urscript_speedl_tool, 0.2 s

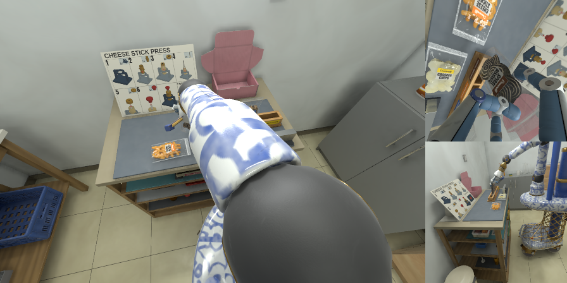R -79 457 434, -15 84 53, -15 -54 83, 62, tips 0 28 102, 39 22 146, -39 22 147. Base. Camera 1437, 0 82 58, 100 0 0

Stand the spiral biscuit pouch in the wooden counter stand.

speedl(in_tool([-0.162, 0.029, 0.074, -0.49, -0.12, -0.10]), a=5)
rq_move(146)
set_thumb([0.000, 0.000, 0.000])
set_index([0.000, 0.000, 0.000])
set_middle([0.000, 0.000, 0.000])
set_base([0.000, 0.000, 0.00])
